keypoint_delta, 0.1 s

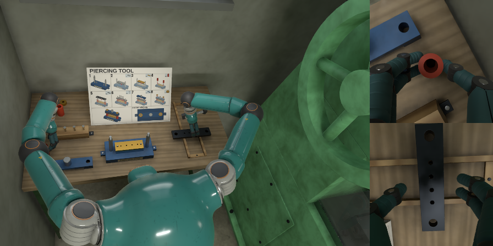R 252 1141 905, 29 95 7, 25 -1 -97, 76, tips 0 -47 146, 12 46 147, -12 46 147. L -440 1164 713, -13 89 -44, -96 1 30, 25, tips 0 22 145, 12 -20 147, -12 -21 147. Base. Camera 1216, 14 77 63, 98 -18 0

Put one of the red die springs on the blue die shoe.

R500500500499500504501500496t500499500i500500500m500500500 L500492499514500498486500506t500487496i500510497m500511496 B500500500
